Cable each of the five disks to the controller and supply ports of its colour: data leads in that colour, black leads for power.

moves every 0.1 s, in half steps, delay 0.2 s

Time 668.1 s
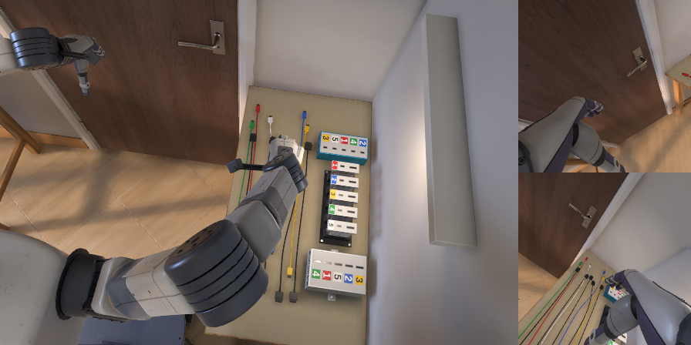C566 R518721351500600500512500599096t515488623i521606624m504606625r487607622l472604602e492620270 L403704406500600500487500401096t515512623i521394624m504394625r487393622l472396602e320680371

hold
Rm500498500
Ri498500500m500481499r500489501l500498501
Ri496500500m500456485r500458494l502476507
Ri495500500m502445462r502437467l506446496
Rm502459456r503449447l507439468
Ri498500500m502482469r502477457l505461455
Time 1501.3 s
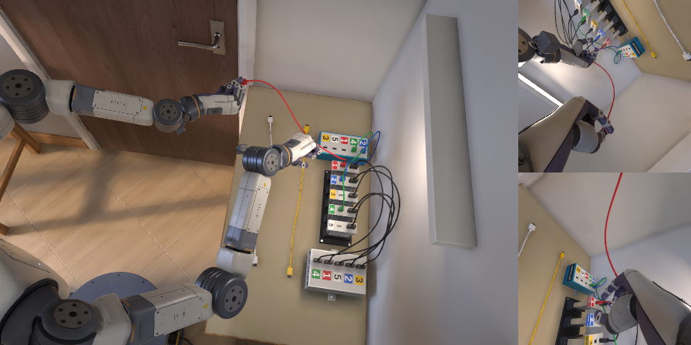C566 R540751375546589494547482586014t515527624i515567625m506544574r490540566l479539560e487735281 L495722412545494589412479543000t505452620i523453623m507455562r490457556l478458551e373697378

R445448513503490557500 L503548454559520507500e503550486
R445440496503490557500 L501544448560520505500e496556484
R444440488503490557500 L497542448559520503500e492560484
R441440482504492554500 L492538445559518496500e493554481
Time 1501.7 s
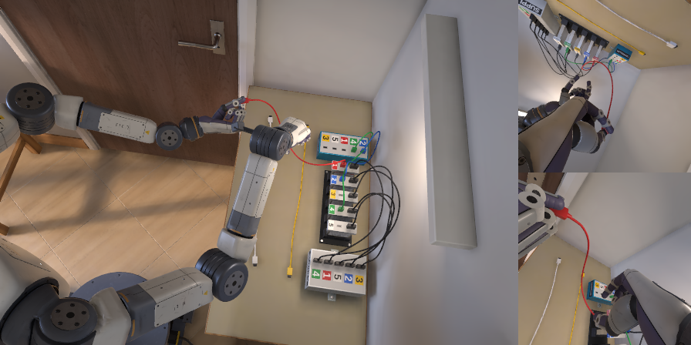C566 R527741380509600499545497589017t515525624i515569625m506544574r490540566l479539560e487729289 L496731402558464573420457542000t505452620i523453623m507455562r490457556l478458551e373707375

R441444480502492555500 L486534443559518492500e490554480
R438448479502490555500 L479526435554518485500e491544482
R436458478501490553500 L470516434550520479500e490540485
R436476480502494544500 L465506437537518475500e491534488
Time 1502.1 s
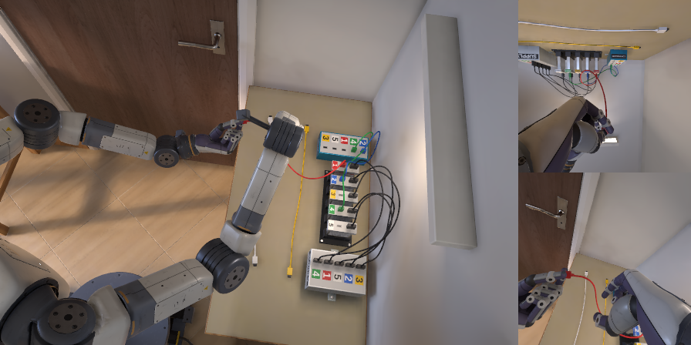C566 R514729377471596501538510592017t515525624i515569625m506544574r490540566l479539560e487725293 L494738390563437545423445531000t505452620i523453623m507455562r490457556l478458551e371718371

R438496485501496536500 L464498447528514474500e491528488
R450514492501496523500 L471492460517510476500
R466520496501498513500 L478492472510508481500
R482518498 L487494484
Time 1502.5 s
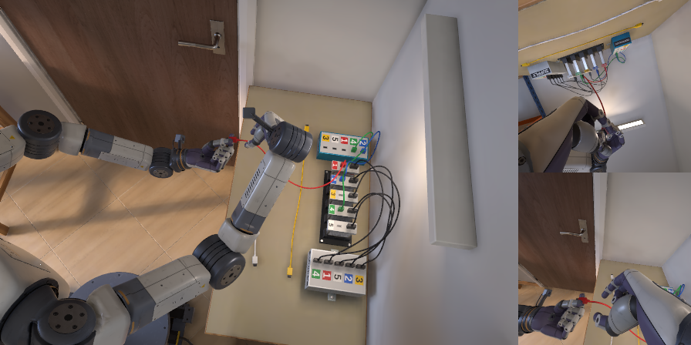C566 R500725373445583501530518594017t515525624i515569625m506544574r490540566l479539560e484729294 L487738377554419521417452527000t505452620i523453623m507455562r490457556l478458551e369723369

hold
hold
R500500500
hold
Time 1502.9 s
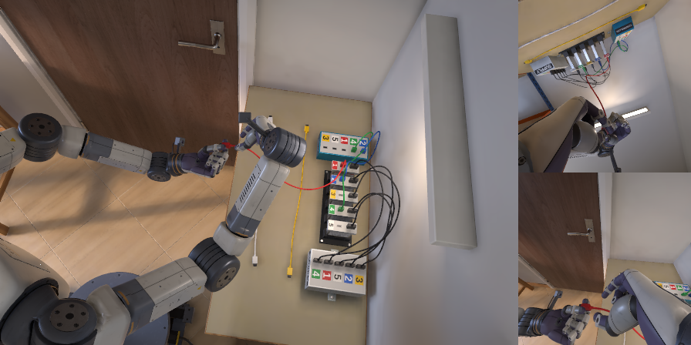C566 R496727373442582501528519594017t515525624i515569625m506544574r490540566l479539560e482732293 L484737374550415518415456528000t505452620i523453623m507455562r490457556l478458551e369724369

hold
R502508499497496499500
R502518499497494499500t500504500i500496500
R502524499497494499500
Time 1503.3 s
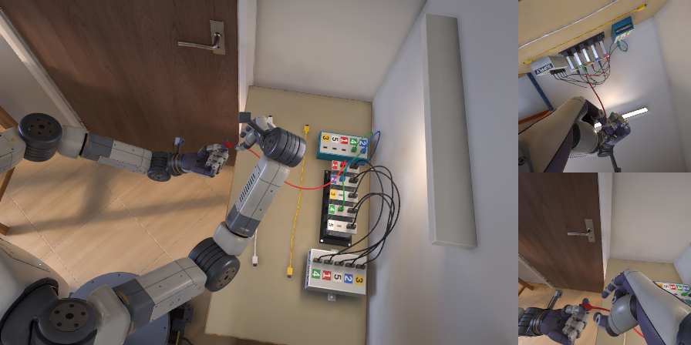C566 R496728373442582500528519594017t515525624i515569625m506544574r490540566l479539560e482732293 L484737375550415518415456528000t505452620i523453623m507455562r490457556l478458551e369724369

R499526498499494498500t500504500i500496500
R497520499499496498500t500503500i500496500
R496514500
R496508500t501507498i501493498m500500498r500500498l500500498
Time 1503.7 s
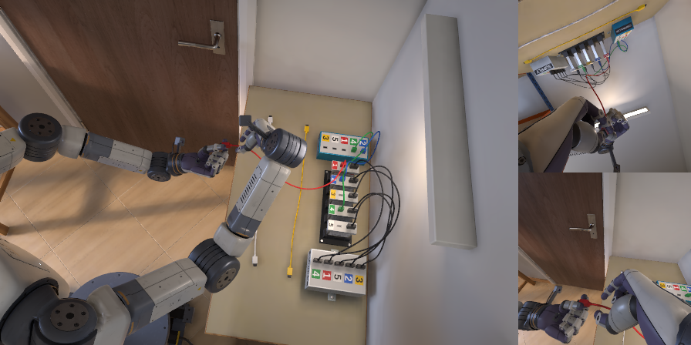C566 R496733372443582497524520595010t515529624i515565625m506544574r490540566l479539560e482733292 L484737375550415518415456528000t505452620i523453623m507455562r490457556l478458551e369724369

Rt500501500i500498500m500500501r500500501l501500500
Rt500505499i500494499m500500499r500500499l500500499
Rt499498501i499502501m500500501r500500501l500500501
Rt500504499i501496499m500500499r500500499l500500499
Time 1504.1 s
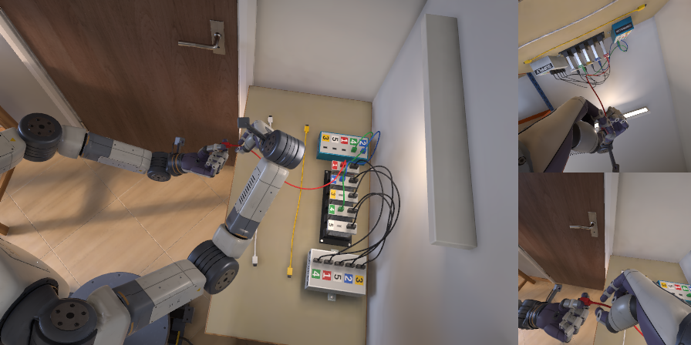C566 R496734372443582497524520595004t516533623i516560625m506544574r490540566l479539559e482733292 L484737375550415518415456528000t505452620i523453623m507455562r490457556l478458551e369724369

Rt500501501i500498501m500500501r500500501l500500501
Rt500502501
Rt500501501i500498501
Rt500504500i501495500
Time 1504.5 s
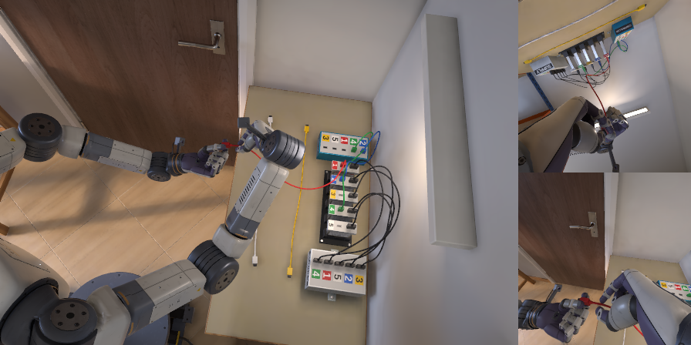C566 R496734372443582497524520595001t515535624i516557626m507544574r490540566l478539560e482733292 L484737375550415518415456528000t505452620i523453623m507455562r490457556l478458551e369724369

Rt500505500i501494500
Ri501494499
Rt500505500i501494499
Rt500506499i501494498
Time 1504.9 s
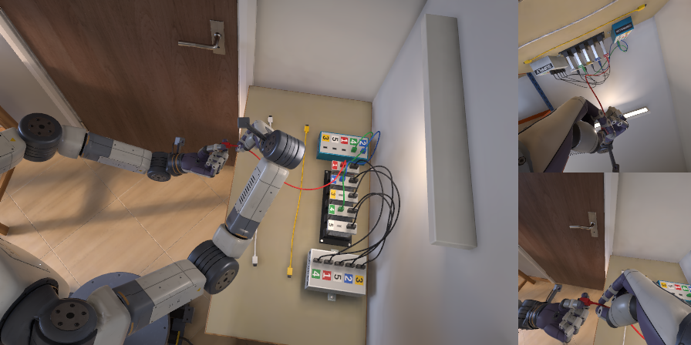C566 R496734372443582497524520595000t515537625i517553626m507544574r490540566l478539560e482733292 L484737375550415518415456528000t505452620i523453623m507455562r490457556l478458551e369724369

Rt500507499
hold
Rt500513496i501489496m500500498r500500498l501500498
Rt501518494i503484494m500500497r500500497
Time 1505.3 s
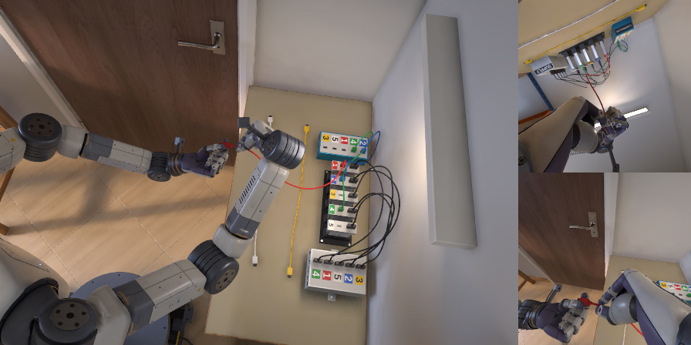C566 R496734372443582497524520595000t516538626i517552626m507544574r490540566l478539560e482733292 L484737375550415518415456528000t505452620i523453623m507455562r490457556l478458551e369724369

Rt501520493i503482493m500500497l501500497
Rm500500497r500500497l501500497
Rm500500497r500500497
Rm500500497r500500497l500500498
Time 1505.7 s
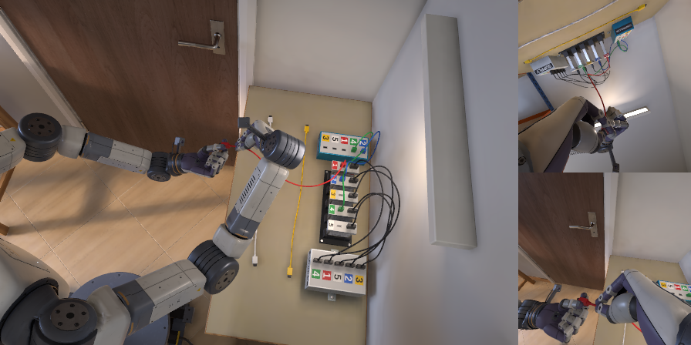C566 R496734372443582497524520595000t516540625i520549625m507544571r490540563l479539557e482733292 L484737374550415518415456528000t505452620i523453623m507455562r490457556l478458551e369724369

R500500500m500500497r500500497l500500498
Rm500500497l500500498
Rm500500497r500501497l500501498
Rm500500497l500501498
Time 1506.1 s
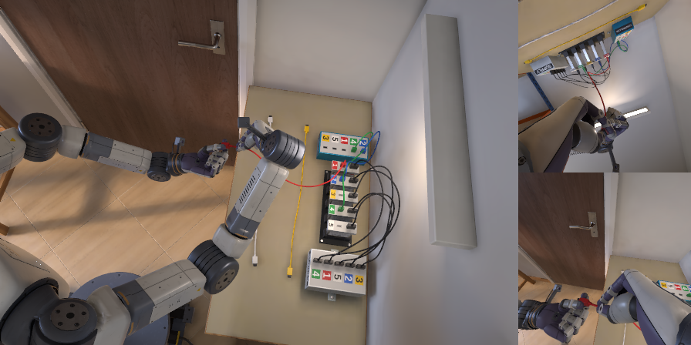C566 R496734372443582497524520595000t515540625i519549625m507544567r490540559l479539554e482733292 L484737375550415518415456528000t505452620i523453623m507455562r490457556l478458551e369724369

Lt511495499i496507496m500500502r500500501l500500501
Rm500501498r499501499l500501499 Lt510511503i494493501m500501505r500501502l501502503
Rl500501499 Lt508527504i494477502m500500508r500502505l501503505
Rr500501499 Lt511530504i496471502m500502509r500502508l500502504
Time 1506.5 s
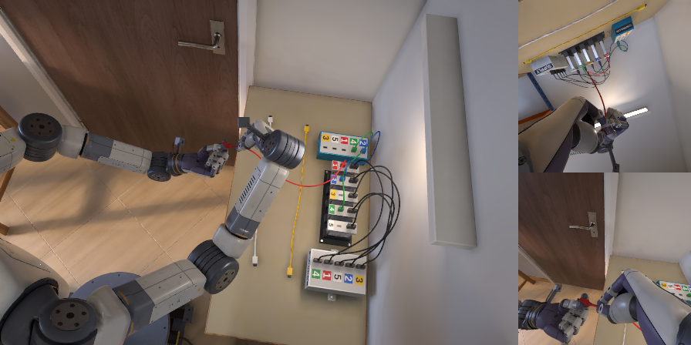C566 R496734372443582497524520595000t515540625i519549625m507544564r490541557l479540552e482733292 L484737375550415518415456528000t502454620i520451623m507455564r490458557l478459552e369724369

Rr500501499l500501499 Lt512526502i496472501m500501507r500501507l500501503
Lt505511501i498488500l500500502
Rr500501499 Lt502503500i500498500r500500502
Lt499498500i500502500l500500502
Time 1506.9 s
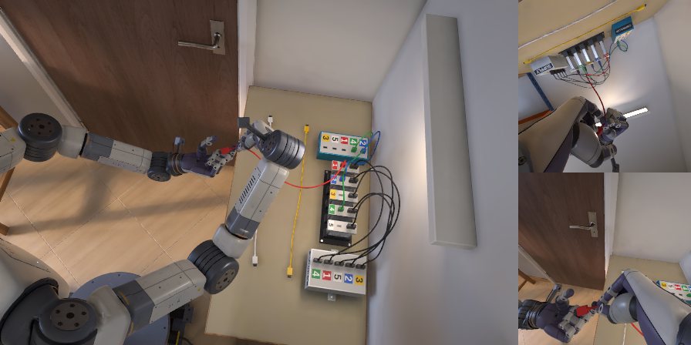C566 R496734372443582497524520595000t514540625i519549625m507545563r490542556l478542551e482733292 L484737375550415518415456528033t516486624i515420625m507457574r490460565l478461556e369724369

L492508501502500499500t499498500r500500501
L478518504504498500500l501500502
L466526507514490503500
L462526508524484508500
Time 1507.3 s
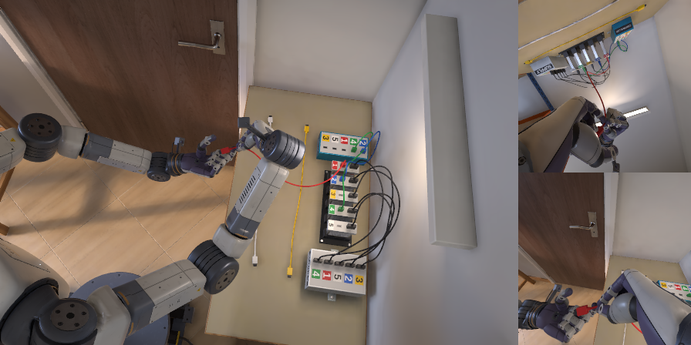C566 R496734372443582497524520595000t514540625i519549625m507545563r490543556l478542551e482733292 L483738375549415517415456527030t515484624i515422625m507457574r490460566l478461559e368725369

L467524509534476510500
L471518509542472514500
L479512506547468516500
L482508505549466515500
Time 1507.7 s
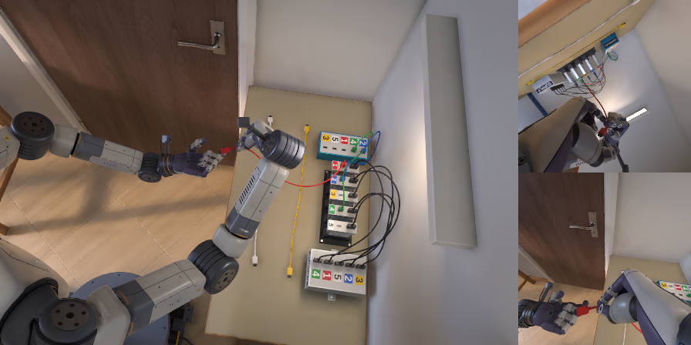C566 R496734372443582497524520595000t514540625i519549625m507545563r490543556l478542551e482733292 L476743376553416506415447504030t515484624i515422625m507457574r490460566l479461559e360727372

L486504503549466515500
L487502505549466515500t500499500i500501500e475512503
L491500504549466515500t500495500i500510500e481510501
L493500503549466515500
